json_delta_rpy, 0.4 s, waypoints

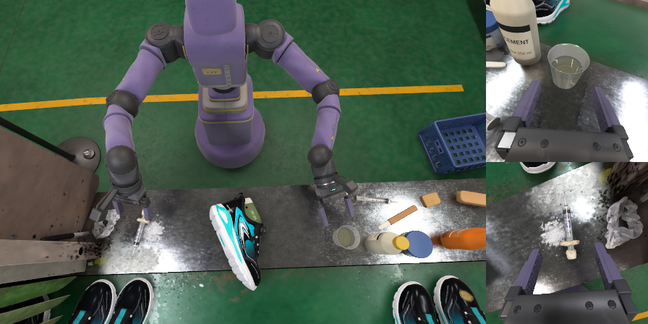R 594 -225 94, 55 -13 -83, -24 -97 0, 68. L 620 329 51, 89 27 -36, 29 -96 1, 68. Camera 692 66 776, -32 0 -95, 4 100 -1

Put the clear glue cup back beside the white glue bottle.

{"right": {"position": {"x": -0.3, "y": 0.0, "z": 0.2}, "rotation": {"roll": 0.1, "pitch": 0.0, "yaw": 0.0}}, "left": {"position": {"x": -30.2, "y": -9.5, "z": 32.8}, "rotation": {"roll": 0.2, "pitch": 0.4, "yaw": -0.3}}}
